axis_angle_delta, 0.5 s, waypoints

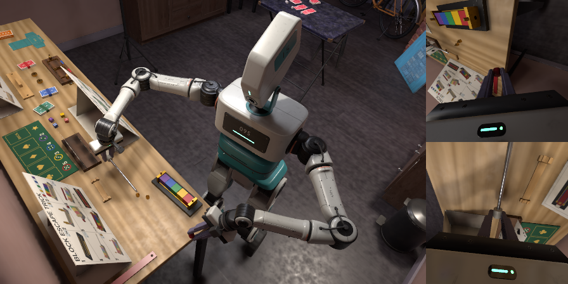R 453 -494 84, -4 -26 -97, 99 -17 0, 23. L 495 47 113, 32 -53 -78, -1 82 -57, 21. Base. Camera 872 314 1192, -55 -34 -76, -61 79 8

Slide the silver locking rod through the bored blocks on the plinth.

right position: -5.2 -0.6 -0.4; rotation: 0.10 0.11 0.99 1.8; gripper: 0.0
left position: -3.7 -1.5 -1.7; rotation: -0.30 0.81 0.50 36.2; gripper: 0.0
base: 0.0 0.0 0.0
